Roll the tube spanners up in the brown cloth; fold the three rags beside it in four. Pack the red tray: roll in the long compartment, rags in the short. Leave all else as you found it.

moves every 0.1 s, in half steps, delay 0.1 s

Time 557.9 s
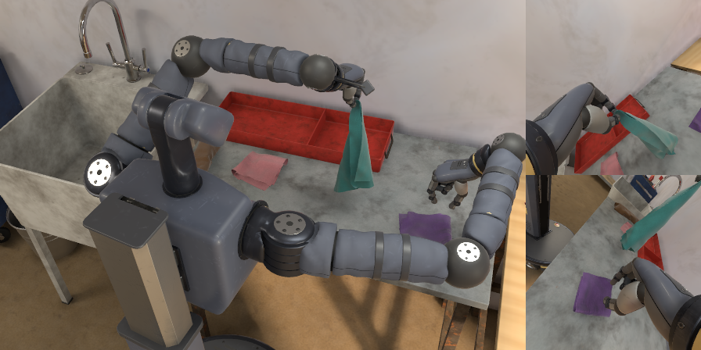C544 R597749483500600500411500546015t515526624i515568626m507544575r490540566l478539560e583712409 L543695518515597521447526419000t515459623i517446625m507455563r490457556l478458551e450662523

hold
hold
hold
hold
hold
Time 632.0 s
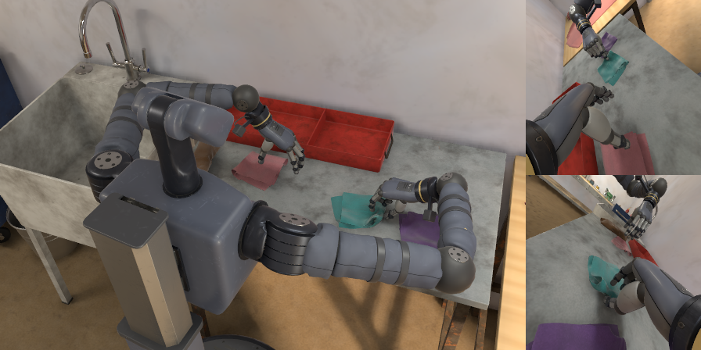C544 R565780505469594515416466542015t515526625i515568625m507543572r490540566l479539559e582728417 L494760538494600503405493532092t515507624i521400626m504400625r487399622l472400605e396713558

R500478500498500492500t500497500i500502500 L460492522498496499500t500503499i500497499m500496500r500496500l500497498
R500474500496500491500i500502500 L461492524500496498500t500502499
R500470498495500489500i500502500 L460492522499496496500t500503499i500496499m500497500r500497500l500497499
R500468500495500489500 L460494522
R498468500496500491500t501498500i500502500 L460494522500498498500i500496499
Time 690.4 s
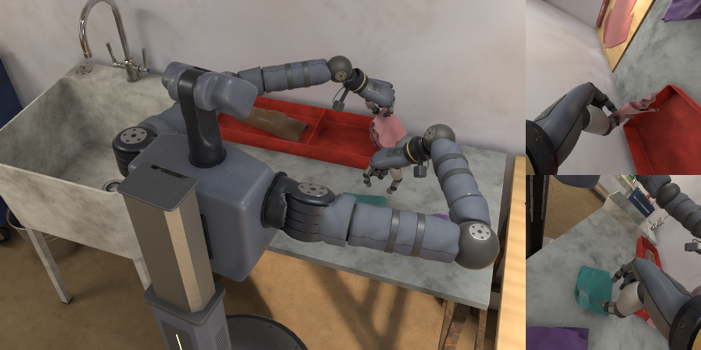C544 R562758508491599504408490539026t515518625i515575626m507543574r490540566l479539559e592716422 L574751577524590536408509538000t515461623i517445624m507455563r490457556l478458551e462712563

L478520510497500497500e473518517
L480522509497500497500e473516515
L481520507499500496500
L483518506499500496500
L483514506
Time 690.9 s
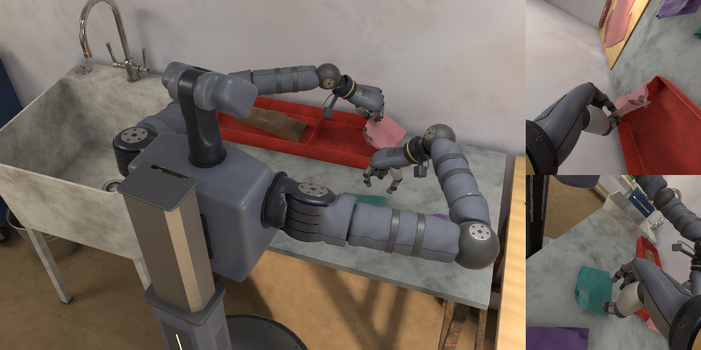C544 R562758508491599504408490539026t515518625i515575626m507543574r490540566l479539559e592716422 L568757579528590535408514538000t515461623i517445624m507455563r490457556l478458551e454717568

L486514503500500498500
L493508504500500498500
L498502500
hold
hold
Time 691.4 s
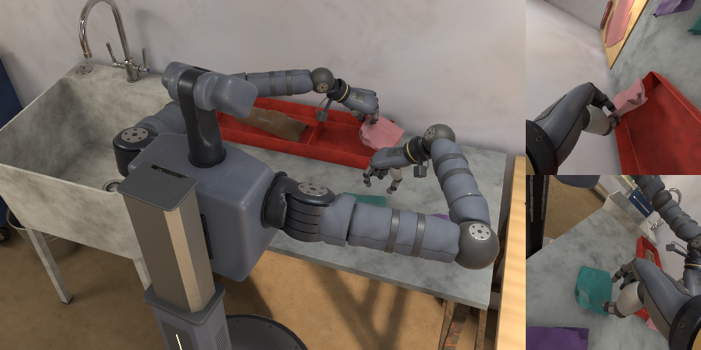C544 R562758508491599504408490539026t515518625i515575626m507543574r490540566l479539559e592716422 L566759580529589534409515538000t515461623i517445624m507455563r490457556l478458551e451718569

hold
L494506501
L490512502500500498500
L487516505497500497500
L485518506497500497500
L485518506499500496500
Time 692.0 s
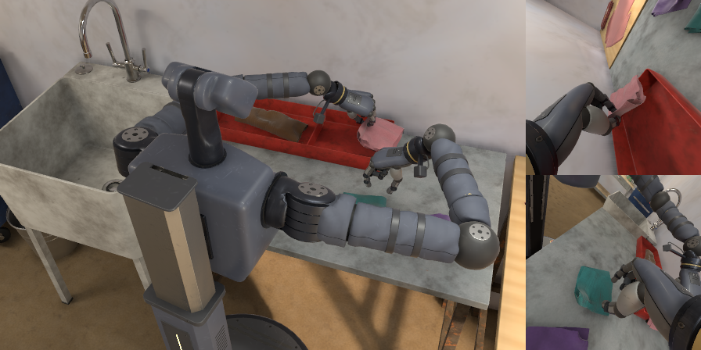C544 R562758508491599504408490539026t515518625i515575626m507543574r490540566l479539559e592716422 L563763581531589533409518538000t515461623i517445624m507455563r490457556l478458551e448721570

L485520506
L483522506497500497500
L481522507
L479520507499500496500
L481522507499500496500
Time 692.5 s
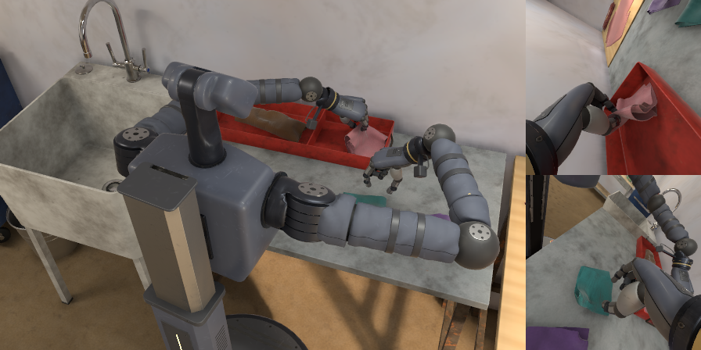C544 R562758508491599504408490539026t515518625i515575626m507543574r490540566l479539559e592716422 L559768583533589532409520537000t515461623i516445624m507455563r490457556l478458551e444724572

L482524509499500496500
L481522507497500497500
L479520507e479508505
L479518507500500498500e479506505
L481518507e483506504
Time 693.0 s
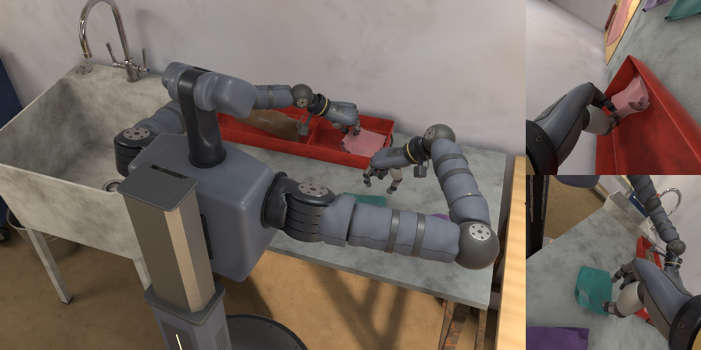C544 R562758508491599504408490539026t515518625i515575626m507543574r490540566l479539559e592716422 L554774585536588531410524537000t515461623i516445624m507455563r490457556l478458551e438729573

L481516507e482508502
L481514507
L481512507
L483510506
L485508506
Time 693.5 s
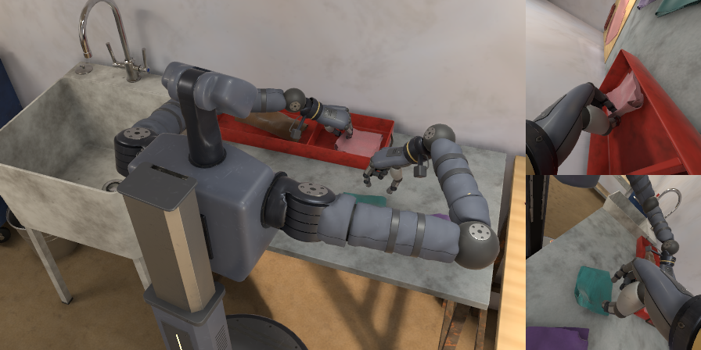C544 R562758508491599504408490539026t515518625i515575626m507543574r490540566l479539559e592716422 L548778587536588531410524537000t515461623i516445624m507455563r490457556l478458551e432731574

hold
L498502500
hold
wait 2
L498502500t500495499i500504499
L500506500500500502500t500496499i500503499
